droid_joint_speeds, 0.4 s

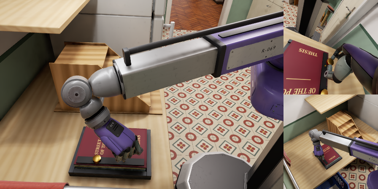R joints -43 82 231 25 -109 -135, 455 465 81, 0 0 -100, -100 -1 0, 3, tips 17 30 104, 18 65 105, 7 33 70, -8 29 64, -17 30 57. Torso joints 699. Base. Camera 288 774 576, 29 -73 -62, -92 -40 4

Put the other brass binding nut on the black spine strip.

[-0.01, -0.01, 0.004, 0.00, 0.00, -0.04, 0.99, 0.003, -0.006, 0.002, -0.001, 0.005, 0.003, 0.000, 0.000, 0.009, -0.002, 0.002, 0.009, 0.000, 0.002, 0.007, 0.000, 0.000, 0.000, 0.000]
